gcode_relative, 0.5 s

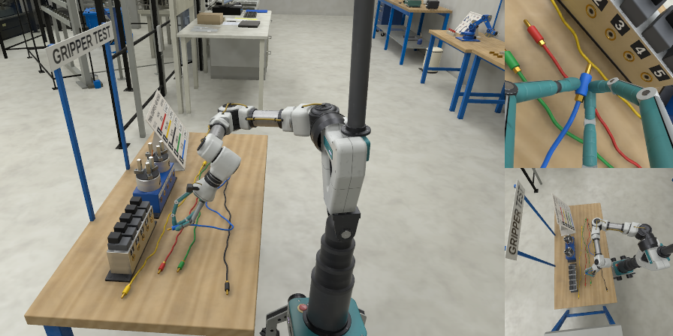R 573 -13 87, 60 8 -79, 21 -98 6, 5, tips 0 -18 197, 4 2 200, -2 3 199. Base. Camera 386 1064 917, -6 -87 -49, -100 6 1

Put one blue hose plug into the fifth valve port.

G91 G1 X4.7 Y-53.4 Z-1.1 A0.6 B0.1 C-18.0 S47.6
M100 (thumb) 0.0 -10.3 6.1
M100 (index) 10.0 6.0 11.1
M100 (middle) -10.2 6.0 11.1
